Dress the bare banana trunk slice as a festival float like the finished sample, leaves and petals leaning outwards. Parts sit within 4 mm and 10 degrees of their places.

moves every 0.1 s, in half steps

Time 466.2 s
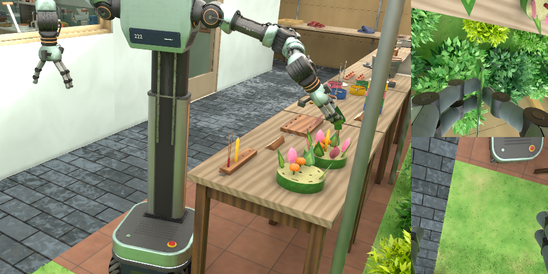C522 R356611649500600500597500477126t500425646i512574647m488574647e344488694 L625614599569572508520470593000t500509645i512493646m488493646e587561673

L467560505505510511500
L452584506509516514500
L438600506509518514500
L433600504509518514500
L428602504507518514500
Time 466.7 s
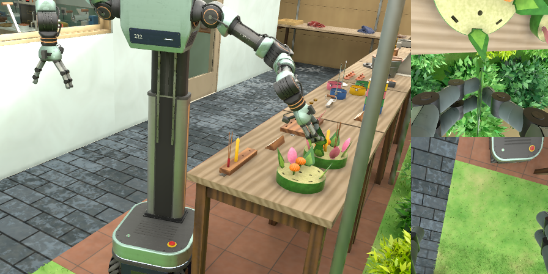C522 R356611649500600500597500477126t500425646i512574647m488574647e344488694 L611637600561579505537466587000t500509645i512493646m488493646e581577675

L427600505506516513500
L431596505504514509500
L439592503504512509500
L462570503503508505500
L479548502502506504500
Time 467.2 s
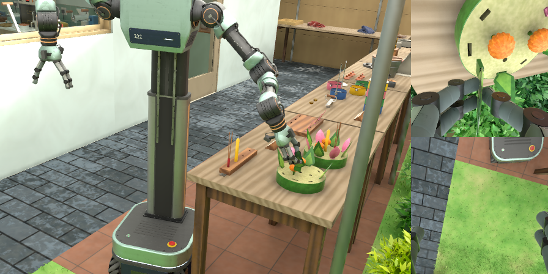C522 R356611649500600500597500477126t500425646i512574647m488574647e344488694 L597659600556583502548466581000t500509645i512493646m488493646e569595677

L493524504
hold
hold
hold
hold
L502508499496498502500
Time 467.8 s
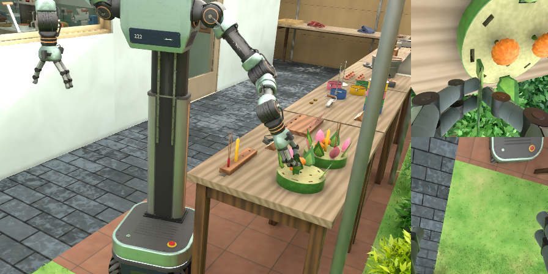C522 R356611649500600500597500477126t500425646i512574647m488574647e344488694 L596661600555583501549466581000t500509645i512493646m488493646e567597677

L503516501495496504500
L501522502495496504500
L501522502497498504500
L501518502
L501514502
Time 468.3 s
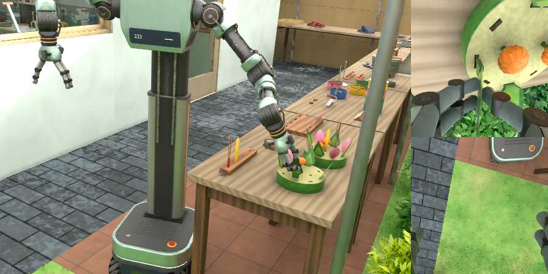C522 R356611649500600500597500477126t500425646i512574647m488574647e344488694 L597665600553585501548470583000t500509645i512493646m488493646e566598677

L498514501
L498516501
L499518503
L501518502t500495498m500502500
L501516502
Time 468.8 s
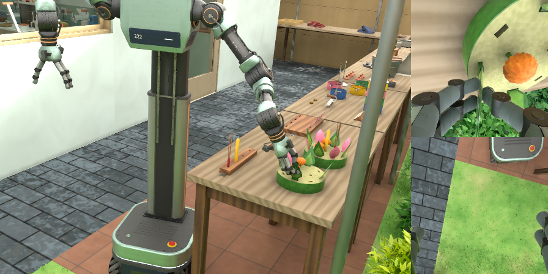C522 R356611649500600500597500477126t500425646i512574647m488574647e344488694 L596669600553585500548470583000t500509645i512493646m488493646e564600677

L501514502
Lm500504498
hold
hold
L499500503t500498499i500502499m500502500
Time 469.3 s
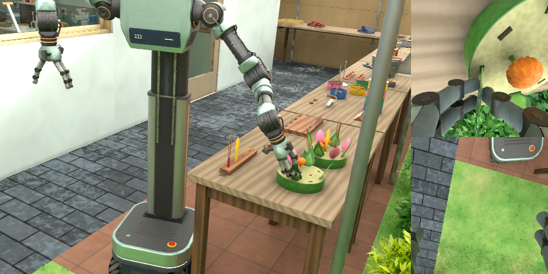C522 R356611649500600500597500477126t500425646i512574647m488574647e344488694 L596671600553585500548470583000t500509645i512493646m488493646e563600676

Lt500499500i500501500m500500501
L498498501t500502500i500498500m500498500
L496496502t500503500i500497500m500497500
L489484501t500504500i500496500m500496500
L478470500t500508500i500491500m500491500
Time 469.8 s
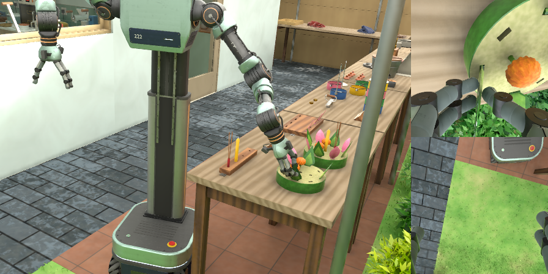C522 R356611649500600500597500477126t500425646i512574647m488574647e344488694 L595670600553585500548470583005t500512645i512490646m488490647e563600677

L468452498i500491500m500491499
L461438497500498500500t500505500
L463426498499496503500m500497500
L470416501498492505500
L481402507493484512500
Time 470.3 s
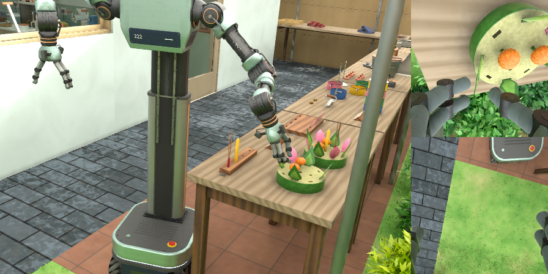C522 R356611649500600500597500477126t500425646i512574647m488574647e344488694 L586653599552586501546471584021t500519645i512482646m488481646e569595677

L493392512489474519500
L502408517490468520500
L506438522494466519500
L508460521495468518500
L510462520495466518500t500501500
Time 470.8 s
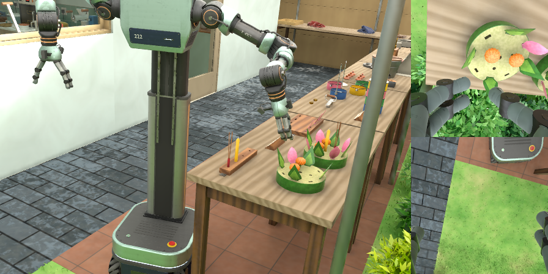C522 R356611649500600500597500477126t500425646i512574647m488574647e344488694 L586633603537593505526484595021t500519645i512481646m488481647e585568676

L507474519499468516500
L508486516505472515500
L505496511505482511500
L503500505
hold
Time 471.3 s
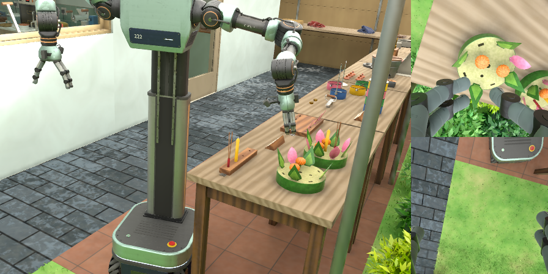C522 R356611649500600500597500477126t500425646i512574647m488574647e344488694 L587629606526596513509484598022t500520645i512481646m488481647e588554674

hold
hold
B499503505
B496507515
B493513527
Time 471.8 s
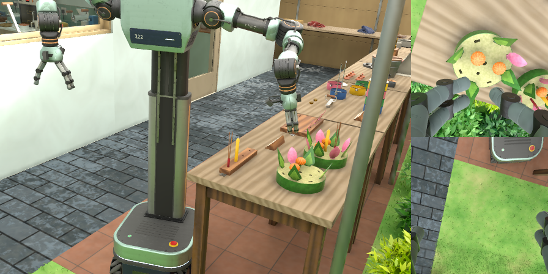C522 R359611646501600500598499480126t500425646i512574647m488574647e346488692 L592629610526596514506484599022t500520645i512481646m488481647e591554676

B490518538
B487523549
B484528559
B482531566
B480534572
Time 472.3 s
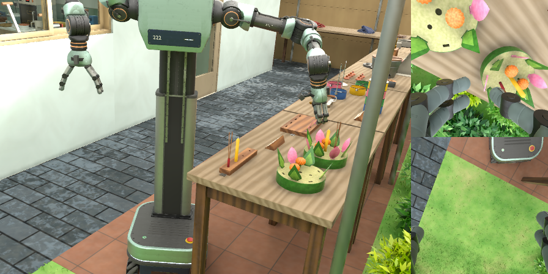C522 R393611633500600500600500499126t500425646i512574647m488574647e368488677 L628629644523596519486484598022t500520645i512481646m488481647e611554706

B479536578
B478537581
B477538583
B477537581
B478536579
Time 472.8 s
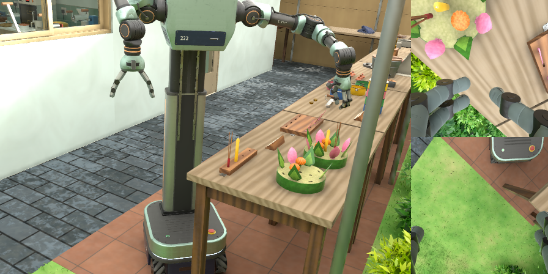C522 R444611627500600500596500528126t500425646i512574647m488574647e407488661 L666629705516596524459484590022t500520645i512481646m488481647e632554758

B479535576
B482531568
B484528561
B486524553
B489521544
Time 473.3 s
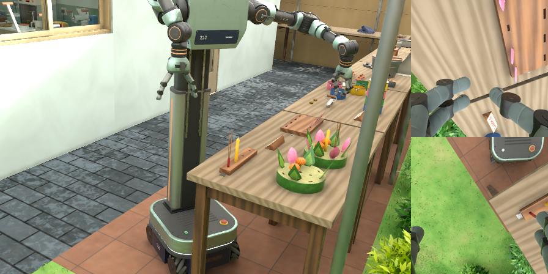C522 R483611632500600500587500549126t500425646i512574647m488574647e442488657 L682629758510596527440484578022t500520645i512481646m488481647e636554806

B492515532
B495510520
B498504509
hold
hold
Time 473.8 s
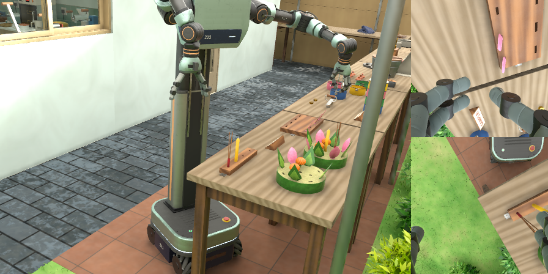C522 R492611634500600500584500554126t500425646i512574647m488574647e451488657 L684629770509596528436484575022t500520645i512481646m488481647e636554818

hold
hold
hold
hold
hold
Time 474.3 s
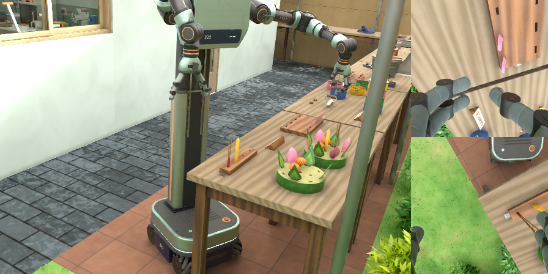C522 R492611634500600500584500554126t500425646i512574647m488574647e451488657 L684629770509596528436484575022t500520645i512481646m488481647e636554818

hold
L495512507498494501500
L492528515497484504500
L488552526499472512500
L483576533499464521500
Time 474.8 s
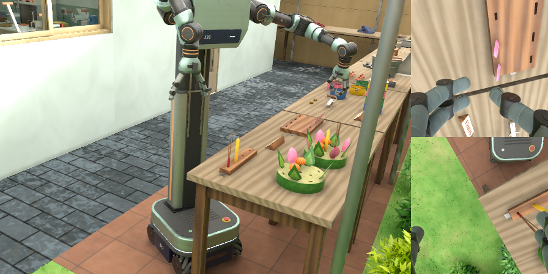C522 R492611634500600500584500554126t500425646i512574647m488574647e451488657 L681637774499596527427481565022t500520645i512481646m488481647e634560819

L478594537500462531500
L477598540500466536500
L476600534501476538500
L478590528500484531500
L481570516500492522500
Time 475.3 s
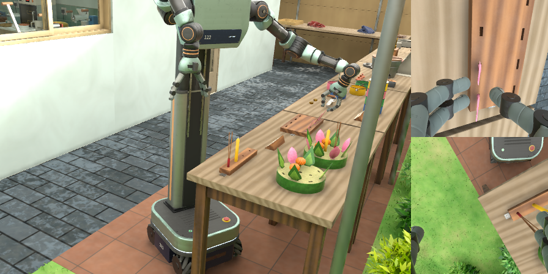C522 R492611634500600500584500554126t500425646i512574647m488574647e451488657 L675661782464591523423458547022t500520645i512481646m488481647e628586806

L487546511
L495520504501500502500
L498506505
hold
hold
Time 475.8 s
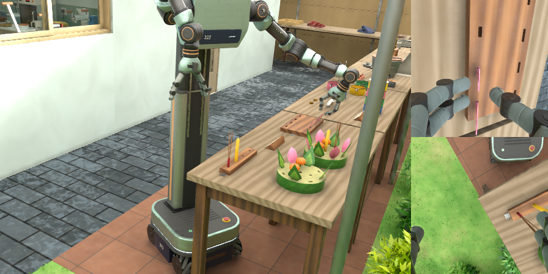C522 R492611634500600500584500554126t500425646i512574647m488574647e451488657 L674664783462590523424456547022t500520645i512481646m488481647e628589801

hold
hold
L492520506t500496500i500504500m500505500
L484540512501502497500
L478552515t500496500i500505500m500505500
L480550514t500496500i500505500m500505500
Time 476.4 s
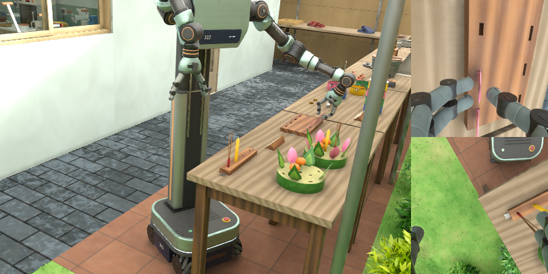C522 R492611634500600500584500554126t500425646i512574647m488574647e451488657 L672672785463590524424456547013t500516645i512486646m488486647e626591802

L483542511t500496500i500505500m500505500
L488528508t500496500i500505500m500505500
L494514505t500496500i500505500m500505500
Lt500496500i500505500m500505500
Lt500496501i500505500m500505500
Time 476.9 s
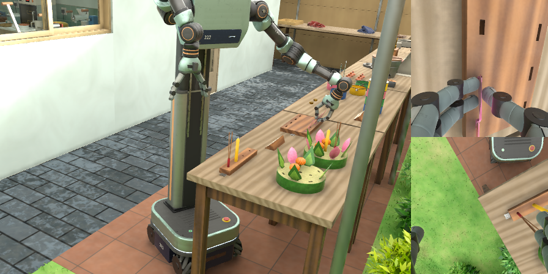C522 R492611634500600500584500554126t500425646i512574647m488574647e451488657 L670677786463590524423456547001t500511646i512493647m488493647e624594801

Lt500500499i500501500m500501500
L498502501t500497498i500502498m500503498
Lt500495497i500503498m500504497
Lt500494498i500504498m500504498
hold
L498494501
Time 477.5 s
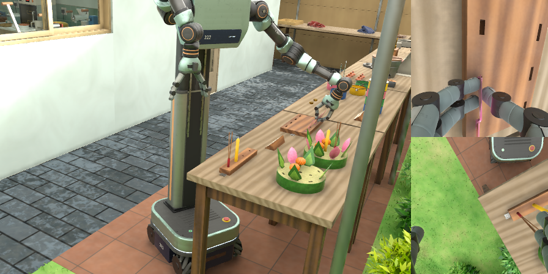C522 R492611634500600500584500554126t500425646i512574647m488574647e451488657 L670677786463590524423456547000t500510645i512493646m488494646e624594801

L500482500
L502472499
L501468497
L505464487499496498500
L511464463499488494500
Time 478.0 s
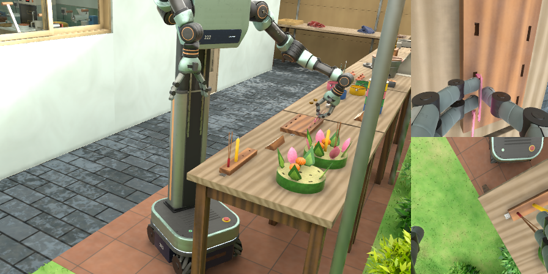C522 R492611634500600500584500554126t500425646i512574647m488574647e451488657 L670670785463590523423457547000t500510645i512493646m488493647e625591805

L524456435498482487500
L539446412495478480500
L549436400491478478500
L550432398489478477500
L543432397487478478500
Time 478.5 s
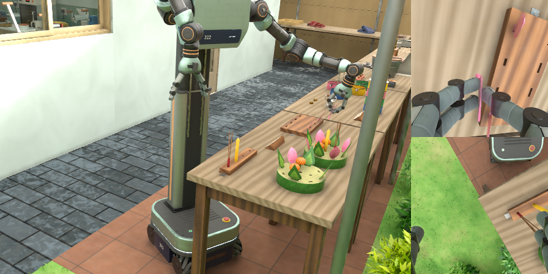C522 R492611634500600500584500554126t500425646i512574647m488574647e451488657 L681656762476596513410473533000t500510645i512493646m488493647e629588798

L537430393486478480500
L531428391484480481500
L527426391480480483500
L515434395480482487500
L504444394482482491500
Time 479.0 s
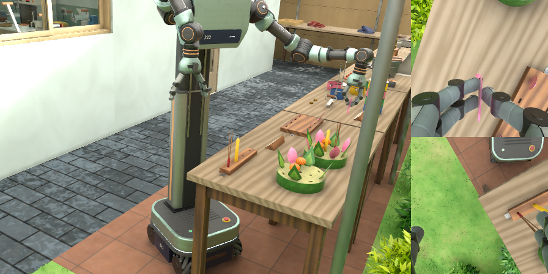C522 R492611634500600500584500554126t500425646i512574647m488574647e451488657 L689637734490599495402491518000t500510645i512493646m488493647e632587785

L495460407484484494500
L487476428488488497500
L488490457493492499500
L492498484
hold
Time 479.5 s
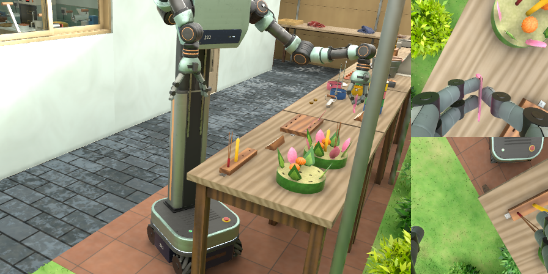C522 R492611634500600500584500554126t500425646i512574647m488574647e451488657 L688631717494599486401495509000t500510645i512493646m488493647e632588776

hold
hold
B504499497
B514496489
B528492477
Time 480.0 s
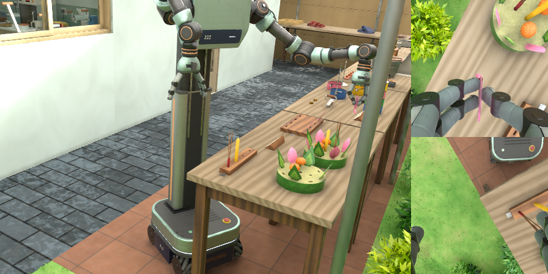C522 R490610633500600500585500552126t500425646i512574647m488574647e451488656 L688631711493599485401495511000t500510645i512493646m488493647e632588772

B541488466
B548485460
B549485460
B543487464
B532490472
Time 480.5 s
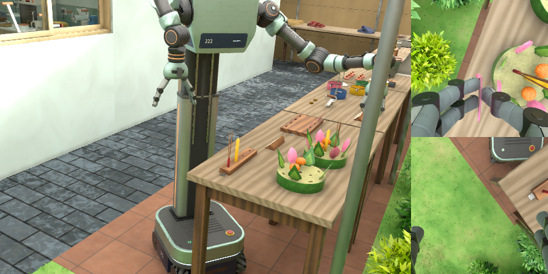C522 R479612610500600501592500540126t500425646i512574647m488574647e443488641 L685632662491599487403495524000t500510645i512493646m488493647e638588733

B516495485
hold
hold
hold
hold
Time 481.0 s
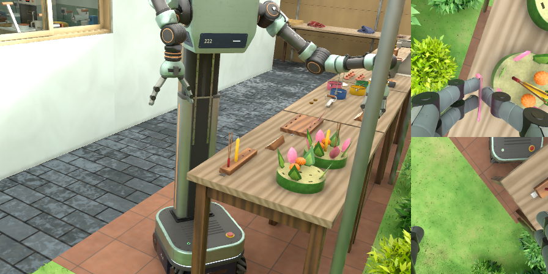C522 R477610611500600500592500539126t500425646i512574647m488574647e440488639 L684631659491599487403495526000t500510645i512493646m488493647e639588726

hold
hold
hold
hold
L500500504
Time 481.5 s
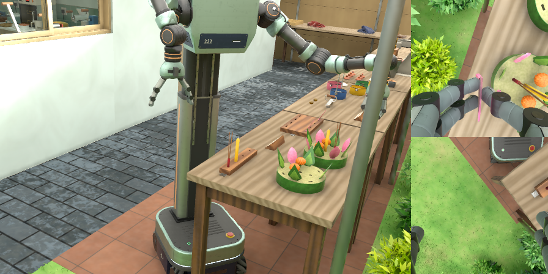C522 R477611610500600500592500539126t500425646i512574647m488574647e441488639 L684631658491599487403495526000t500510645i512493646m488493647e639588725

hold
L495502498499498498500
L480508492494492492500
L460514482488484484500
L432526466478474477500
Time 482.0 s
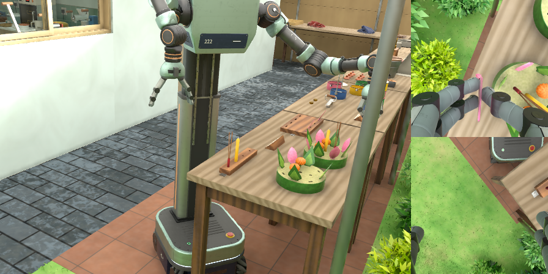C522 R477611609500600500592500539126t500425646i512574647m488574647e441488639 L679633655500598481402504518000t500510645i512493646m488493647e637592730

L407536452470468475500
L394542443470464484500
L392542439473466495500
L395546435485470514500
L400548437498478532500
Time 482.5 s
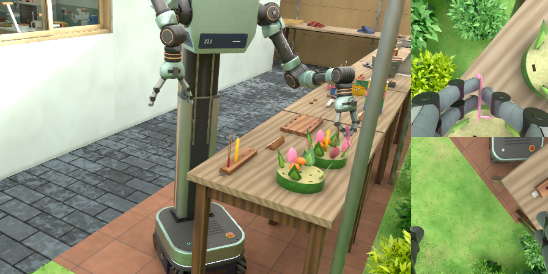C522 R477611609500600500592500539126t500425646i512574647m488574647e441488639 L653644639512593465401508487000t500510645i512493646m488493647e618609733

L411548441513486545500
L417552445524490553500
L432548451529496550500
L446544462530500543500
L458538474525500532500
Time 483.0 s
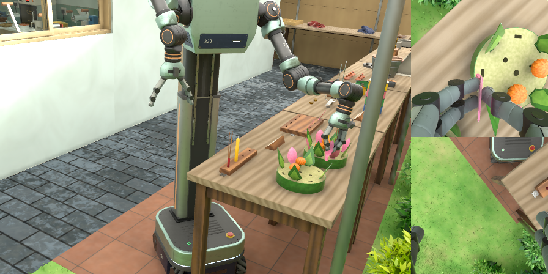C522 R477611609500600500592500539126t500425646i512574647m488574647e441488639 L634656626474596486406472479000t500510645i512493646m488493647e610605707

L470536484519500522500
L483530493511500513500
L493516499
L499506503500500500500
hold
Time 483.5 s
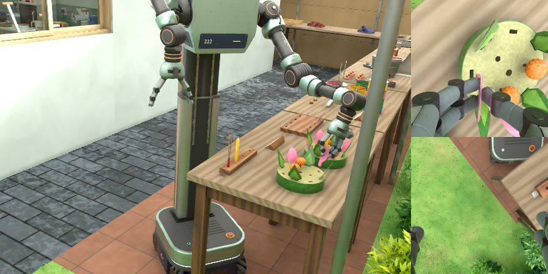C522 R477611609500600500592500539126t500425646i512574647m488574647e441488639 L631661625467594492409466477000t500510645i512493646m488493647e610600698

hold
hold
L501508502501502497500
L499516503502502495500
L499520503502502495500
L499522503
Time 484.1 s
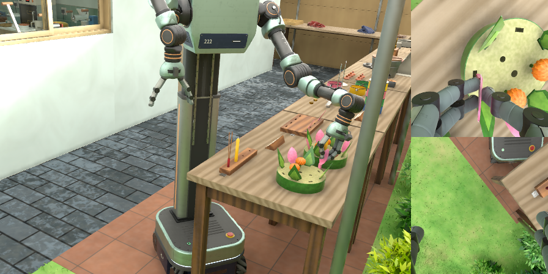C522 R477611609500600500592500539126t500425646i512574647m488574647e441488639 L631664625469595494408469477000t500510645i512493646m488493647e609600697

L499518503501500497500i500503499
L499516503
L498514501
L500514500
L499518503
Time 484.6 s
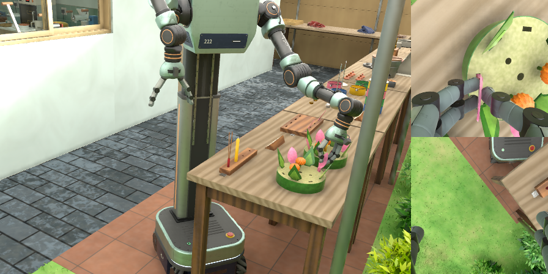C522 R477611609500600500592500539126t500425646i512574647m488574647e441488639 L631668625470595494407470477000t500510645i512493646m488493647e609600696

L501518502
L499518503
L500512500
hold
L501502502
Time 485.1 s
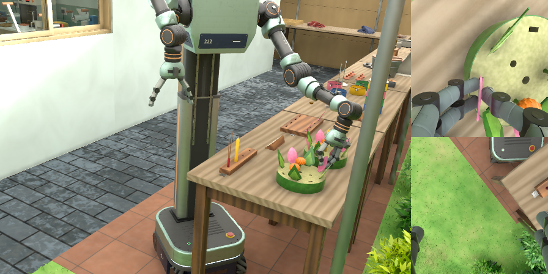C522 R477611609500600500592500539126t500425646i512574647m488574647e441488639 L631671625470595494407470477000t500510645i512493646m488493647e609599695

hold
hold
Lt500496498i500502499m500503499
Lt500499500i500501500m500501500
L501498502t500501500i500499500m500499500
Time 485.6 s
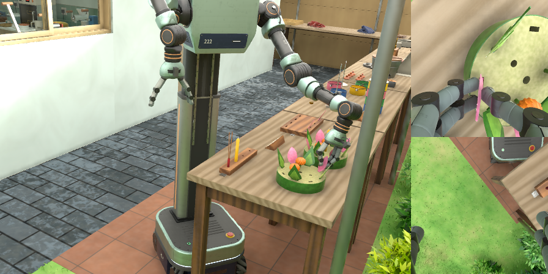C522 R477611609500600500592500539126t500425646i512574647m488574647e441488639 L631672625470595494407470477000t500510645i512492647m488493647e609599695

L501494502t500502500i500498500m500498500
L506480504t500503500i500497500m500497500
L514466506t500505500i500496500m500495500
L523446506t500508500i500491500m500490500
L527432509i500492500
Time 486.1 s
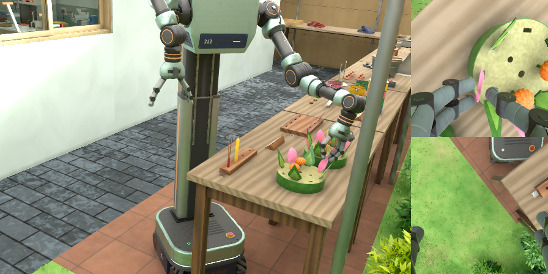C522 R477611609500600500592500539126t500425646i512574647m488574647e441488639 L634663626470595494407470477014t500517645i512486647m488486647e611599697

L533424522i500494500
L542424540501502497500i500497500m500497500
L555430562498506492500
L566440577497512488500
L574446588497516484500
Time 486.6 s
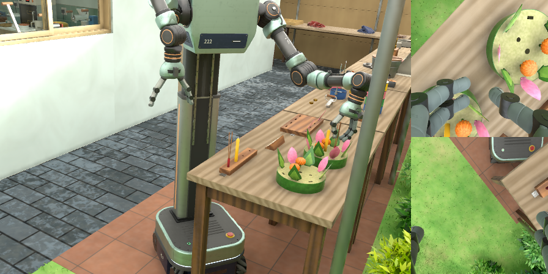C522 R477611609500600500592500539126t500425646i512574647m488574647e441488639 L648644639477597494404476483021t500520645i512481647m488481647e619600708

L576450596499518480500
L570456602503520479500
L565460606506522479500
L561464611509526478500
L553470614515528477500
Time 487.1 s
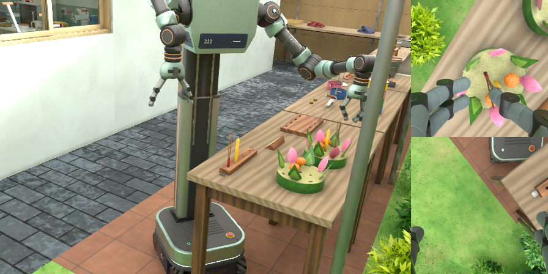C522 R477611609500600500592500539126t500425646i512574647m488574647e441488639 L666634666496600501400496502021t500520645i512481647m488481647e633597732

L538488619523530482500
L523508625529530490500
L503530625532528498500
L489544623533528504500
L477554618532526511500
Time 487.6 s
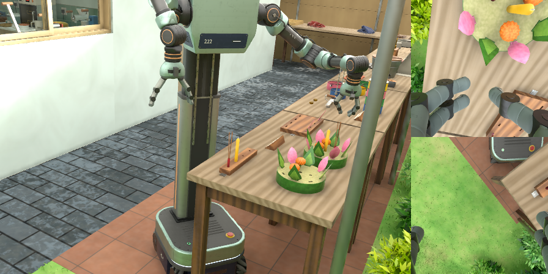C522 R477611609500600500592500539126t500425646i512574647m488574647e441488639 L669639699504596527404496528021t500520645i512481647m488481647e639588755

L470556617534524515500
L462558614530522516500
L457560612529522519500
L452560610527522523500
L448560608525520523500
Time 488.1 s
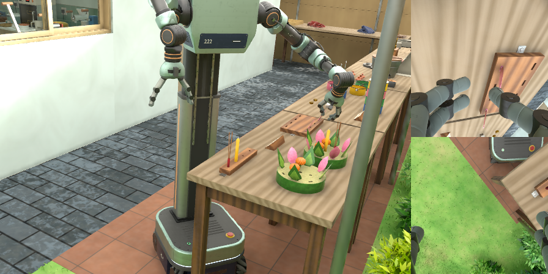C522 R477611609500600500592500539126t500425646i512574647m488574647e441488639 L658654728496586551414471543021t500520645i512481647m488481647e636584770

L452562602520518523500
L457562590517514521500
L469556569511510514500
L486542540505506506500
L495524518
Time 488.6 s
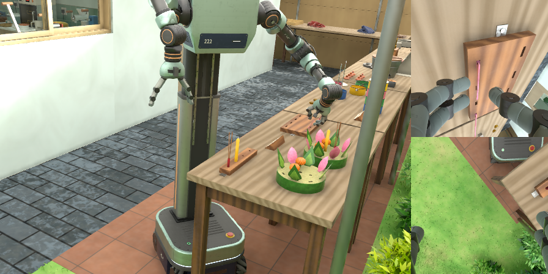C522 R477611610500600500592500539126t500425646i512574647m488574647e441488639 L650667746491579560424455547021t500520645i512481647m488481647e629587778

hold
hold
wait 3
L502500499
hold
L500502500
